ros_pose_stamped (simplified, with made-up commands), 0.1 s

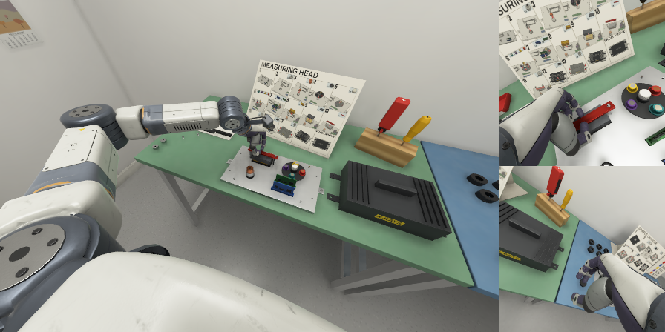R 395 -456 188, 0 0 -100, 98 -21 0, 28, tips 15 26 125, 24 68 125, 7 68 125, -10 40 66, -21 40 59. L 563 172 58, -11 -23 -97, -99 8 9, 5, tips 19 -31 108, 18 -58 112, 6 -45 63, -10 -43 56, -22 -41 51. Base. Head 23 49. Camera 121 30 507, 60 26 -76, 39 -92 0
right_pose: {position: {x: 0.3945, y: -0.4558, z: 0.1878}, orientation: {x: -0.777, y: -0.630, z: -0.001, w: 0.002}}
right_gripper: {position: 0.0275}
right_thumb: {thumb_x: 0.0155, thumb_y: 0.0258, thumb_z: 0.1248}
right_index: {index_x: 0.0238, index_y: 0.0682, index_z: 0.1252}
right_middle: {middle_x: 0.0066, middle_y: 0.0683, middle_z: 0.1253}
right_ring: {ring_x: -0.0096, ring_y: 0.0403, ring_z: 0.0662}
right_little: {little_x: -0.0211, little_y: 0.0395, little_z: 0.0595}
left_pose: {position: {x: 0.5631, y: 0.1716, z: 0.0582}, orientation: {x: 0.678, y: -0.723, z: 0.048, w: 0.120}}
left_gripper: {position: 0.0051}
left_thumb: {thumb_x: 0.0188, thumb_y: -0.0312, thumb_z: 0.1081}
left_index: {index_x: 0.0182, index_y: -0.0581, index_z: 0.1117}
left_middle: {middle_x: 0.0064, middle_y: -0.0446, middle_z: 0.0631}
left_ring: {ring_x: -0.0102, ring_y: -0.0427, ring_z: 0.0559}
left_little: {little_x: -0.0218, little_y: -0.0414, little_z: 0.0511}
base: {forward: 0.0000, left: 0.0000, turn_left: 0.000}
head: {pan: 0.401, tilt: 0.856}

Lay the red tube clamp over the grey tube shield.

right_pose: {position: {x: 0.3948, y: -0.4559, z: 0.1874}, orientation: {x: -0.777, y: -0.630, z: -0.001, w: 0.002}}
right_gripper: {position: 0.0276}
right_thumb: {thumb_x: 0.0151, thumb_y: 0.0255, thumb_z: 0.1248}
right_index: {index_x: 0.0238, index_y: 0.0683, index_z: 0.1252}
right_little: {little_x: -0.0210, little_y: 0.0395, little_z: 0.0596}
left_pose: {position: {x: 0.5641, y: 0.1720, z: 0.0531}, orientation: {x: 0.678, y: -0.724, z: 0.048, w: 0.119}}
left_gripper: {position: 0.0000}
left_thumb: {thumb_x: 0.0181, thumb_y: -0.0480, thumb_z: 0.0954}
left_index: {index_x: 0.0226, index_y: -0.0361, index_z: 0.0949}
left_middle: {middle_x: 0.0064, middle_y: -0.0442, middle_z: 0.0631}
left_ring: {ring_x: -0.0105, ring_y: -0.0422, ring_z: 0.0564}
left_little: {little_x: -0.0211, little_y: -0.0405, little_z: 0.0520}
head: {pan: 0.398, tilt: 0.856}
